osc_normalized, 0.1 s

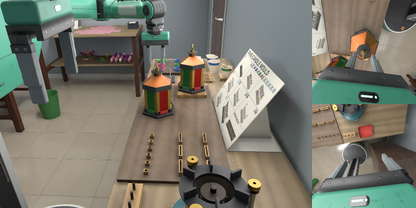R 404 -296 433, 0 0 -100, 0 -100 0, 110. L 510 370 252, 1 -1 -100, -100 3 -1, 44. Base. Camera 594 -660 575, -8 89 -45, 100 7 -3

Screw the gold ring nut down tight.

[0.000, 0.000, 0.000, 0.000, 0.000, 0.000, -1.00, -0.092, 0.002, 0.130, 0.002, -0.006, 0.000, 0.21, 0.000, 0.000, 0.000]
